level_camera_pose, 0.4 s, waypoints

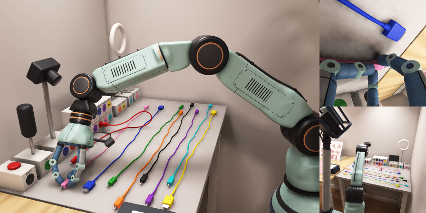R -249 435 628, -16 84 -52, -26 -54 -80, 10, tips 0 -5 132, 15 8 147, -15 9 147. Base. Camera 446, -1 35 94, 100 2 0
R438609407484584448474446420010t500500500i500500500m500500500 B500500500

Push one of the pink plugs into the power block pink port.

R438609407484584448474446420000t500499500i483491492m517490492
